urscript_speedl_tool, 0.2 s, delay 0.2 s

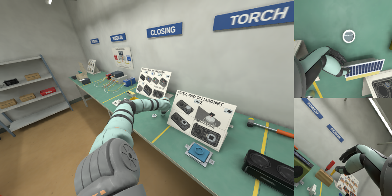R 525 337 -330, 59 57 57, 41 -82 40, 21, tips 13 23 104, 17 56 105, 4 57 105. L 63 545 736, 7 28 96, 2 -96 28, 19, tips 12 -24 104, 17 -55 105, 3 -55 105. Base. Head 64 27. Camera 588, -6 50 86, 99 12 0

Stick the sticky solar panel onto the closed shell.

speedl(in_tool([0.000, 0.000, 0.000, 0.00, 0.00, 0.00]), a=5) # right
rq_move(188) # right
set_thumb([0.000, 0.000, 0.000]) # right
set_index([0.000, 0.000, 0.000]) # right
set_middle([0.000, 0.000, 0.000]) # right
speedl(in_tool([-0.002, 0.001, 0.004, 0.00, 0.00, 0.00]), a=5) # left
rq_move(239) # left
set_thumb([0.001, -0.016, 0.000]) # left
set_index([0.000, 0.017, 0.000]) # left
set_middle([0.000, 0.017, 0.000]) # left
set_base([0.000, 0.000, 0.00])
set_head([0.00, 0.00])
